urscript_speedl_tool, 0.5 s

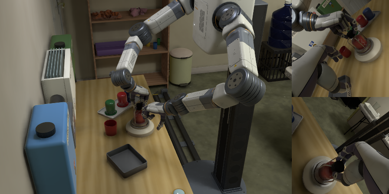R -49 849 1362, 0 100 0, 77 0 64, 25, tips 16 26 124, 23 67 125, 6 65 126, -10 43 56, -22 42 51. L 14 839 1206, -31 95 11, 67 29 -68, 67, tips 15 -6 124, 24 -88 125, 6 -87 126, -10 -40 66, -22 -39 60. Base. Camera 1754, -1 51 86, 100 2 0

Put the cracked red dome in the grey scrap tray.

speedl(in_tool([0.001, 0.000, -0.100, 0.00, 0.00, 0.00]), a=5) # right
rq_move(228) # right
set_thumb([0.000, 0.000, 0.000]) # right
set_index([0.002, 0.000, 0.000]) # right
set_middle([0.000, 0.000, 0.000]) # right
set_ring([0.000, 0.000, 0.000]) # right
set_little([0.000, 0.000, 0.000]) # right
speedl(in_tool([0.000, 0.000, 0.000, 0.00, 0.00, 0.00]), a=5) # left
rq_move(76) # left
set_thumb([0.000, 0.000, 0.000]) # left
set_index([0.000, 0.000, 0.000]) # left
set_middle([0.000, 0.000, 0.000]) # left
set_ring([0.000, 0.000, 0.000]) # left
set_little([0.000, 0.000, 0.000]) # left
set_base([0.000, 0.000, 0.000])
